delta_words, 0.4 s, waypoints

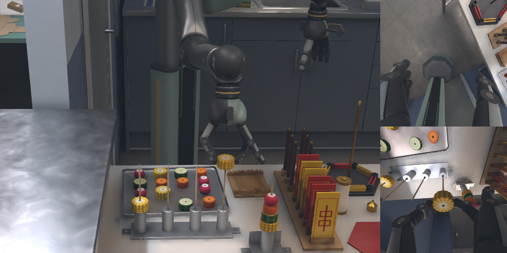R 102 640 1262, 1 97 -23, 100 0 6, 38, tips 0 -30 145, 23 84 143, 0 26 146, -23 85 143. L 415 575 1839, 0 100 0, -57 0 -82, 126, tips 0 76 145, 23 -74 147, 0 -74 147, -23 -74 147. Base. Camera 855, 1 41 91, 100 -2 0

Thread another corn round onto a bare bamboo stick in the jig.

R left 1 down 48 away 1 tipnear 7 tipright 1 close 15t500509498i500505496m500488496r500505496 L right 0 tipaway 0 B500500500
